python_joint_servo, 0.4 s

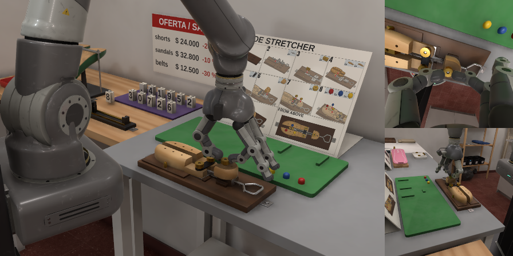R joints -25 14 -30 131 0 44 36, 445 -21 73, 0 0 -100, 48 -88 0, 12, tips 0 -20 158, 30 105 172, 0 15 160, -30 110 169. Torso joints 745. Camera -159 -745 547, 53 75 -39, 82 -57 1
arm.servo_j([-0.437, 0.238, -0.528, 2.291, 0.000, 0.759, 0.634])
arm.gripper.move(0.012)
arm.move_thumb(0.000, -0.020, 0.158)
arm.move_index(0.030, 0.105, 0.172)
arm.move_middle(0.000, 0.015, 0.160)
arm.move_ring(-0.030, 0.110, 0.169)
torso.move(0.745)

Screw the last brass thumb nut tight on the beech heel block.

arm.servo_j([-0.543, 0.257, -0.648, 2.293, 0.058, 0.766, 1.213])
arm.gripper.move(0.000)
arm.move_thumb(0.000, -0.006, 0.150)
arm.move_index(0.030, 0.109, 0.169)
arm.move_middle(0.000, -0.007, 0.147)
arm.move_ring(-0.030, 0.100, 0.174)
